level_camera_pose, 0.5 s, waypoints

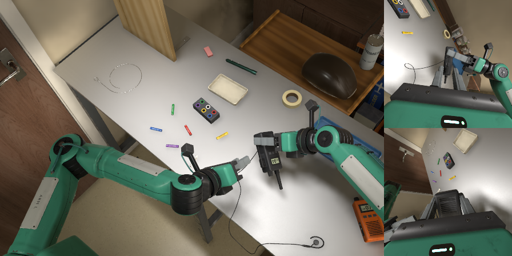R 85 1023 531, -73 58 36, 69 62 38, 55. L 11 969 443, 61 53 60, 73 -66 -16, 24. Camera 1149, -10 86 49, 99 12 0
R521756383427558536569562538055 L503742361561553560573434484024

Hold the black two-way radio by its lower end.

R525770388460589520575520563043 L484728366561553559573434485024
